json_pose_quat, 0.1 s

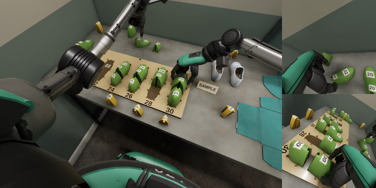R 499 -2 29, -18 3 -98, 8 100 2, 33, tips 15 14 124, 15 79 125, 7 45 63, -10 42 56, -22 42 51. L 717 265 80, 1 1 -100, -84 -55 -1, 35, tips 15 -13 124, 15 -81 126, 6 -44 74, -10 -40 66, -21 -39 60. Base. Head 20 51. Camera 124 26 467, 48 22 -85, 34 -94 -4
{"right": {"position": [0.499, -0.002, 0.029], "rotation": [0.093, -0.037, -0.995, -0.012], "gripper": 0.033, "thumb": [0.015, 0.014, 0.124], "index": [0.015, 0.079, 0.125], "middle": [0.007, 0.045, 0.063], "ring": [-0.010, 0.042, 0.056], "little": [-0.022, 0.042, 0.051]}, "left": {"position": [0.717, 0.265, 0.080], "rotation": [0.006, -0.880, 0.475, -0.004], "gripper": 0.035, "thumb": [0.015, -0.013, 0.124], "index": [0.015, -0.081, 0.126], "middle": [0.006, -0.044, 0.074], "ring": [-0.010, -0.040, 0.066], "little": [-0.021, -0.039, 0.060]}, "base": [0.000, 0.000, 0.000], "head": [0.351, 0.893]}

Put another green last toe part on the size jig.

{"right": {"position": [0.498, -0.002, 0.030], "rotation": [0.093, -0.037, -0.995, -0.013], "gripper": 0.018, "thumb": [0.018, 0.043, 0.118], "index": [0.018, 0.049, 0.118], "middle": [0.007, 0.045, 0.062], "ring": [-0.011, 0.042, 0.056], "little": [-0.021, 0.041, 0.051]}, "left": {"position": [0.717, 0.265, 0.079]}, "head": [0.351, 0.891]}
